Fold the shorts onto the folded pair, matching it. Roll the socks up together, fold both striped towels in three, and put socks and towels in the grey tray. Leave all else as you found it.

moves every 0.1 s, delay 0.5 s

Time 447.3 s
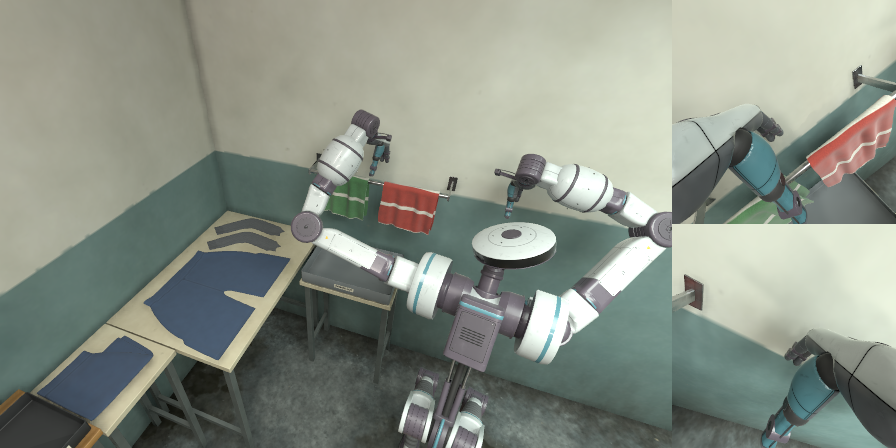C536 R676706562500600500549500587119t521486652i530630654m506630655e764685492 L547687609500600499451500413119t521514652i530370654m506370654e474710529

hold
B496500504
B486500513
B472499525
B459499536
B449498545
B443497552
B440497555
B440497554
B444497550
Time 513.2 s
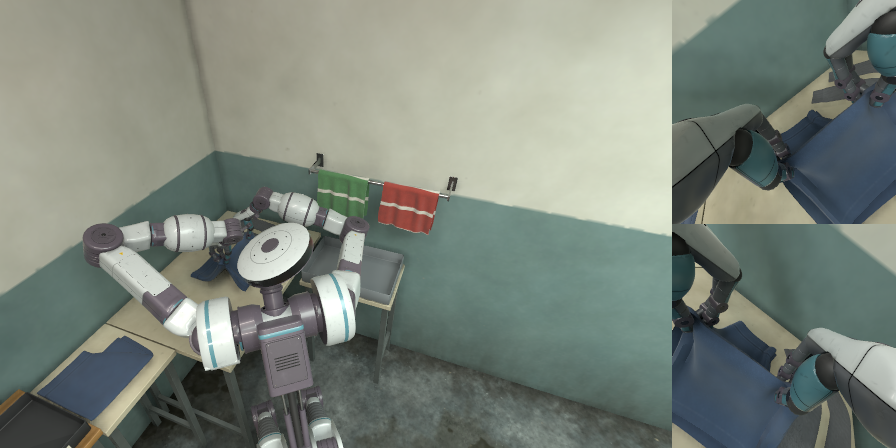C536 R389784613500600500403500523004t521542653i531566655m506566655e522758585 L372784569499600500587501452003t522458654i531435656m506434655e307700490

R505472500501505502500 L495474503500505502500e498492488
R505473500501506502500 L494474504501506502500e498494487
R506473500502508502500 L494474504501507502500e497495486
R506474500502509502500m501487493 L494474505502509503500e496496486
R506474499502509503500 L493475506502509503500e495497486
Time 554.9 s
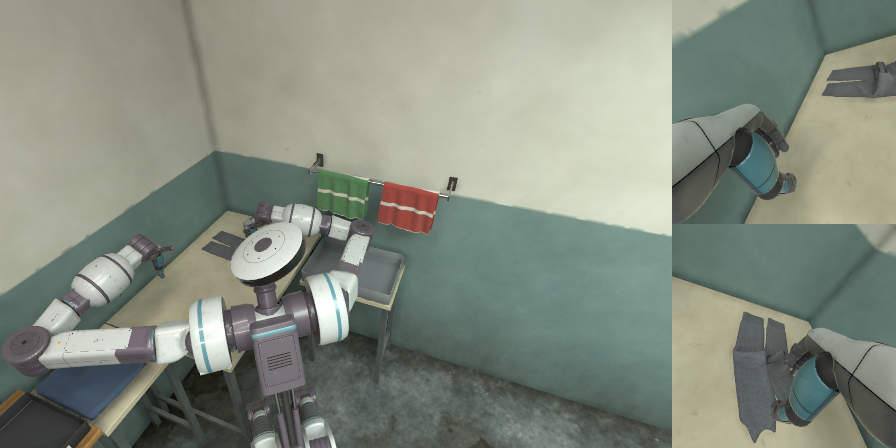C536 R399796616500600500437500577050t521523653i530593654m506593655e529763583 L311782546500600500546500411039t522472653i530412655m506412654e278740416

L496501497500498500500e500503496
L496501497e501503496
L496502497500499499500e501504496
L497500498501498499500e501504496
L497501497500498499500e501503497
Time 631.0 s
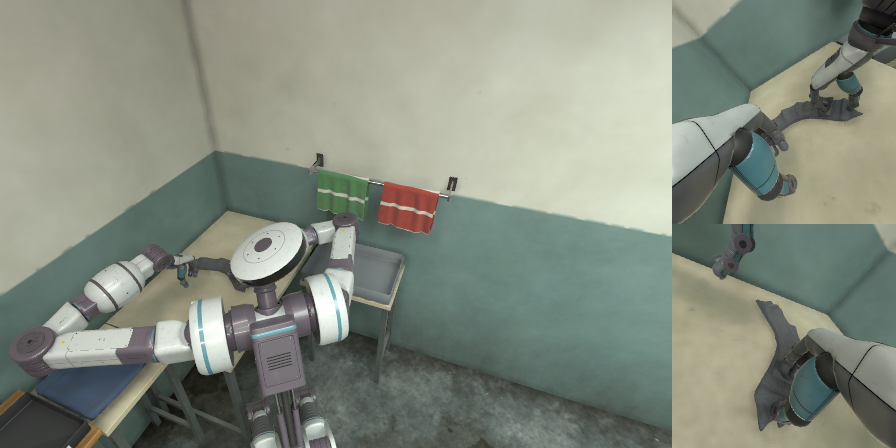C536 R388818569496600505444494583048t521524653i530592654m506592654e512754587 L340794545500600500482500402044t522474653i530410655m506409654e277746420

R498504503t500504500i500496500m500495500
R498504503500500500500t500504500i500494500m500495500
R499504502501500500500t500505500i500495500m500495500
R499504502t500505500i500496500m500495500
R499504502500500501500t500505500i500495500m500495500
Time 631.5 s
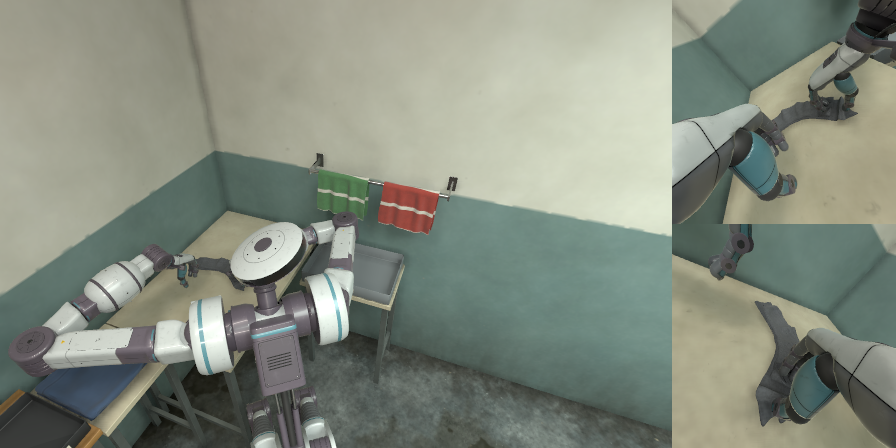C536 R387817570496600505444493582038t521528653i530586655m506586655e512754587 L340794545500600500482500402044t522474653i530410655m506409654e277746420

R499504502500500501500t500505500i500495500m500495500
R499504502501500501500t500505500i500495500m500495500
R498504502t500505500i500494500m500495500
R499504502501500500500t500505500i500494500m500495500
R499504502502500501500t500505500i500494500m500495500
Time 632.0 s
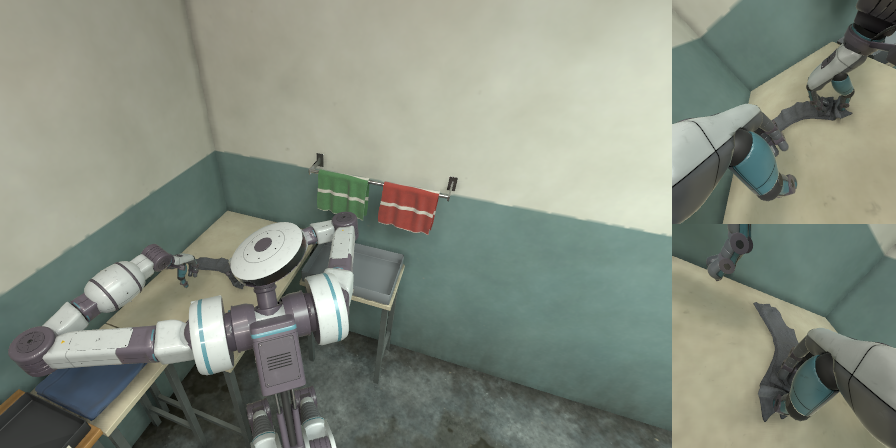C536 R386817571495600507444491582025t521534653i530580655m506578654e512754587 L340794545500600500482500402044t522474653i530410655m506409654e277746420

R499504502502500502500t500505500i500494500m500495500
R499504502502500501500t500506500i500493500m500495500
Rt500506500i500493500m500495500
Rt500507500i500492499m500494500
R500505500500500500500t500503499i500492498m500494499
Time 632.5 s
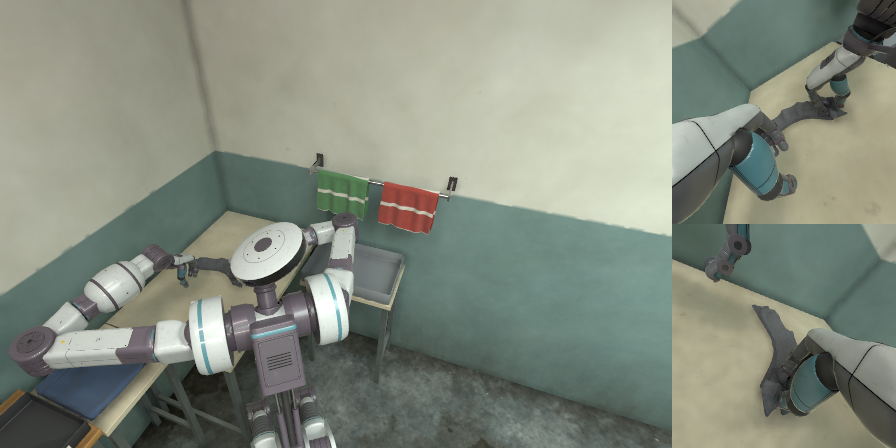C536 R385817572493599510444488582011t521541653i530572655m506571655e512755587 L340794545500600500482500402044t522474653i530410655m506409654e277746420

Rt500504499i500494498m500496499
Rt501513496i500490497m501496498
Rt502522493i499486495m501494497
Rt503529489i499481492m501492495
Rt503528490
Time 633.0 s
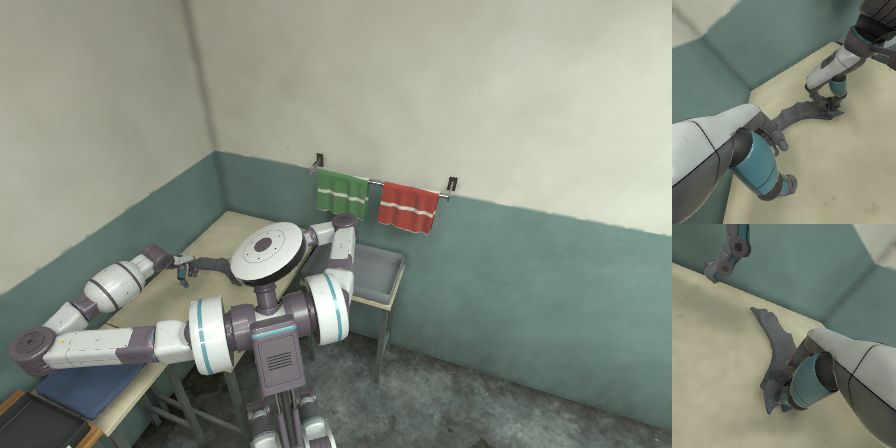C536 R385817573491599512444485582000t521545654i530565656m505565655e512755587 L340793545500600500482500402044t522474653i530410655m506409654e277746420

hold
Rm501493497
hold
hold
hold
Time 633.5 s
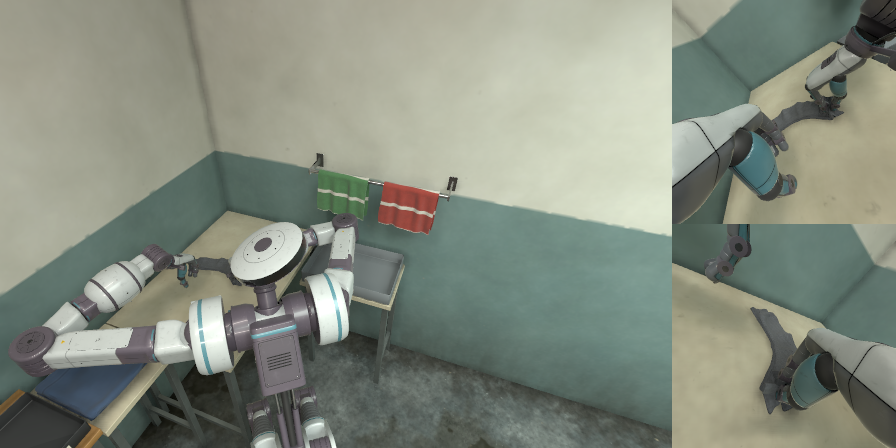C536 R385817573491599512444485582000t521546654i532563655m506563654e512756587 L340793545500600500482500402044t522474653i530410655m506409654e277746420

R501502500
R501500499499500499500
R502497497498500499500e499493500
R503493496498500499500
R503490496497500497500
R504489495494500496500
R503489495491500494500
R503491496488500492500
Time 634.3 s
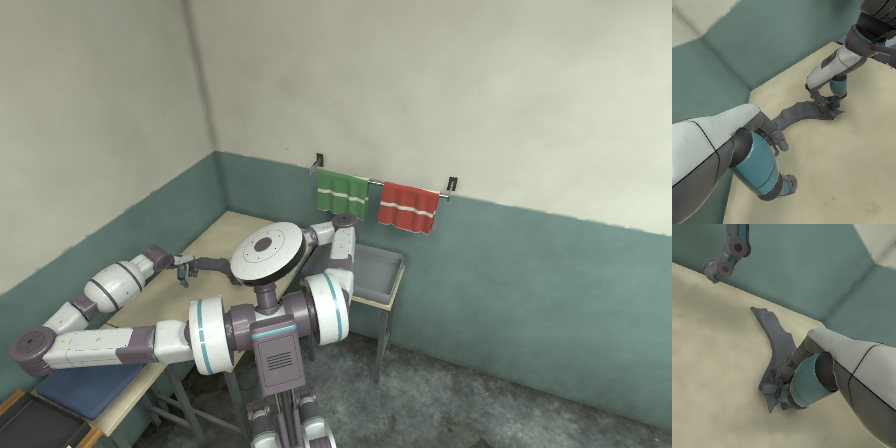C536 R386817572492599511444487582000t521547654i533563655m507563654e512754587 L340794545500600500482500402044t522474653i530410655m506409654e277746420

R501492497487499491500e494487501
R500494499487499491500e493488501
R498494503487500491500
R497495505487500491500
R496497506487500491500
